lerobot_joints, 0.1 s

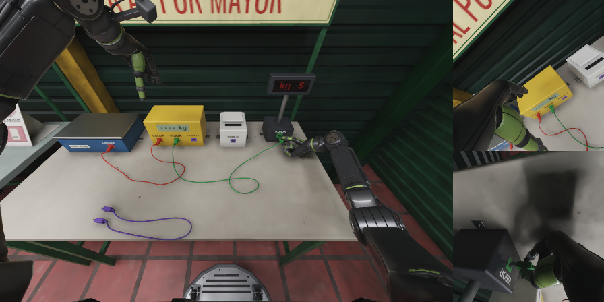R joints 41 30 -13 60 75 -70 129, 664 -280 846, 71 71 -4, -11 6 -99, 1, tips 15 36 125, 16 59 126, 7 44 66, -10 42 58, -21 40 53. L joints 103 43 -66 91 73 -97 43, 545 221 1159, 0 0 -100, -100 0 0, 96, tips 15 12 123, 21 -106 124, 4 -106 125, -13 -107 122, -28 -104 102. Torso joints 371. Base. Camera 104 0 1342, 70 0 -71, 0 -100 0
{"right_j1.pos": 40.9, "right_j2.pos": 30.5, "right_j3.pos": -13.0, "right_j4.pos": 59.8, "right_j5.pos": 74.9, "right_j6.pos": -69.5, "right_j7.pos": 128.5, "right_grip.pos": 1, "right_thumb_x.pos": 14.6, "right_thumb_y.pos": 35.9, "right_thumb_z.pos": 124.6, "right_index_x.pos": 15.5, "right_index_y.pos": 59.5, "right_index_z.pos": 126.1, "right_middle_x.pos": 6.8, "right_middle_y.pos": 44.4, "right_middle_z.pos": 66.1, "right_ring_x.pos": -10.1, "right_ring_y.pos": 41.7, "right_ring_z.pos": 58.2, "right_little_x.pos": -21.4, "right_little_y.pos": 40.3, "right_little_z.pos": 53.4, "left_j1.pos": 103.4, "left_j2.pos": 42.8, "left_j3.pos": -65.9, "left_j4.pos": 90.6, "left_j5.pos": 72.8, "left_j6.pos": -97.4, "left_j7.pos": 43.1, "left_grip.pos": 100, "left_thumb_x.pos": 15.1, "left_thumb_y.pos": 12.0, "left_thumb_z.pos": 123.1, "left_index_x.pos": 21.1, "left_index_y.pos": -105.6, "left_index_z.pos": 124.2, "left_middle_x.pos": 4.0, "left_middle_y.pos": -106.2, "left_middle_z.pos": 125.3, "left_ring_x.pos": -12.5, "left_ring_y.pos": -106.9, "left_ring_z.pos": 121.5, "left_little_x.pos": -28.1, "left_little_y.pos": -104.4, "left_little_z.pos": 102.2, "t1.pos": 371.4, "forward.pos": 0.0, "left.pos": 0.0, "turn_left.pos": 0.0}

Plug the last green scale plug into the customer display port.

{"right_j1.pos": 42.6, "right_j2.pos": 30.4, "right_j3.pos": -13.6, "right_j4.pos": 57.4, "right_j5.pos": 75.6, "right_j6.pos": -71.6, "right_j7.pos": 126.5, "right_grip.pos": 0, "right_thumb_x.pos": 15.6, "right_thumb_y.pos": 43.1, "right_thumb_z.pos": 122.6, "right_index_x.pos": 16.6, "right_index_y.pos": 51.5, "right_index_z.pos": 124.0, "right_middle_x.pos": 6.4, "right_middle_y.pos": 44.4, "right_middle_z.pos": 65.8, "right_ring_x.pos": -10.2, "right_ring_y.pos": 41.7, "right_ring_z.pos": 57.9, "right_little_x.pos": -20.9, "right_little_y.pos": 40.3, "right_little_z.pos": 53.7, "left_j1.pos": 103.4, "left_j2.pos": 42.8, "left_j3.pos": -65.9, "left_j4.pos": 90.7, "left_j5.pos": 72.8, "left_j6.pos": -97.4, "left_j7.pos": 43.2, "left_grip.pos": 100, "left_thumb_x.pos": 15.1, "left_thumb_y.pos": 12.0, "left_thumb_z.pos": 123.1, "left_index_x.pos": 21.1, "left_index_y.pos": -105.6, "left_index_z.pos": 124.2, "left_middle_x.pos": 4.0, "left_middle_y.pos": -106.2, "left_middle_z.pos": 125.3, "left_ring_x.pos": -12.5, "left_ring_y.pos": -106.9, "left_ring_z.pos": 121.5, "left_little_x.pos": -28.1, "left_little_y.pos": -104.4, "left_little_z.pos": 102.2, "t1.pos": 371.4, "forward.pos": 0.0, "left.pos": 0.0, "turn_left.pos": 0.0}
